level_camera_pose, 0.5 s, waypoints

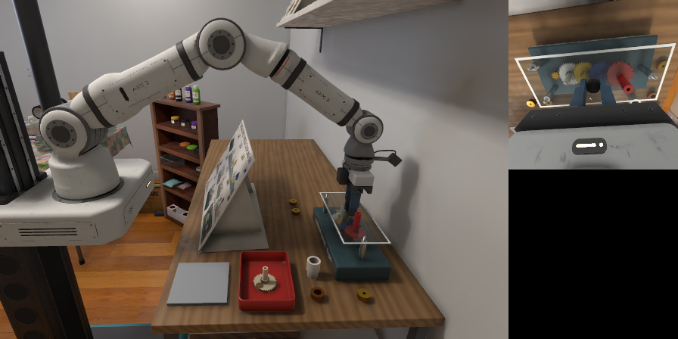R 260 404 690, -1 100 0, 1 0 -100, 23. Base. Camera 1324, 0 39 92, 100 -1 0
R565601423499600500501500400023 B500500500

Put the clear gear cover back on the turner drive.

R565601423499600501501501400039
